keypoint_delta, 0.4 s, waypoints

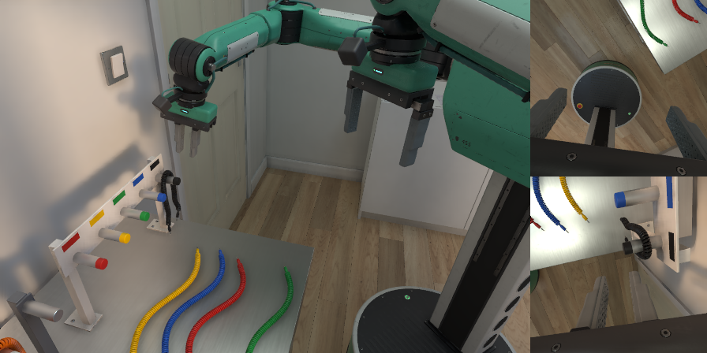R -177 393 717, -17 98 5, -95 -18 27, 24. L 172 242 476, 0 100 0, -48 0 88, 110. Camera 663, 1 55 84, 100 -1 0

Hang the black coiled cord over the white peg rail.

R535486489501500501501500501 L500500500499500500499500500
